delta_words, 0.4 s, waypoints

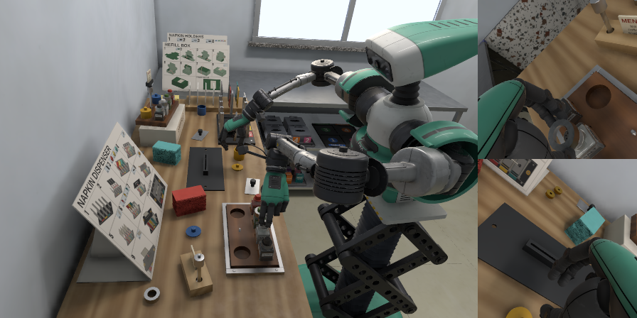R 17 641 1114, 0 100 0, -100 0 -7, 30, tips 15 24 124, 24 69 126, 6 69 125, -10 40 66, -22 39 59. L 121 641 711, 0 100 0, 10 0 100, 31, tips 15 -21 124, 24 -68 126, 6 -68 125, -10 -42 56, -22 -42 51. Base. Camera 751, 4 53 85, 100 -7 0

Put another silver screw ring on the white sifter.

R right 0 open 1t500500500i500500500m500500500r500499500l501500500 L left 1 down 8 near 1 tipaway 0 close 15t502481495i499510498m500508498r500501501l500500500
